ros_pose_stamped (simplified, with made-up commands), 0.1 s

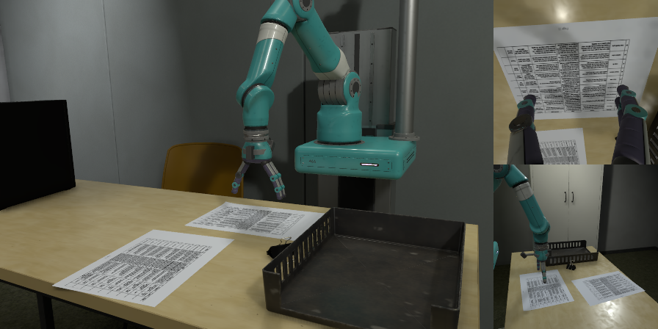R 388 -108 72, 0 0 -100, -4 100 0, 106, tips 0 -63 122, 10 62 123, -10 62 123. Camera 1266 348 323, -86 -47 -18, -48 88 -3
pose: {position: {x: 0.3880, y: -0.1076, z: 0.0717}, orientation: {x: 0.018, y: -1.000, z: 0.002, w: 0.002}}
gripper: {position: 0.1059}
thumb: {thumb_x: 0.0000, thumb_y: -0.0635, thumb_z: 0.1223}
index: {index_x: 0.0097, index_y: 0.0624, index_z: 0.1233}
middle: {middle_x: -0.0097, middle_y: 0.0624, middle_z: 0.1233}

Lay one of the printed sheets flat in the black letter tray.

pose: {position: {x: 0.3894, y: -0.1072, z: 0.0437}, orientation: {x: 0.022, y: -1.000, z: 0.002, w: 0.001}}
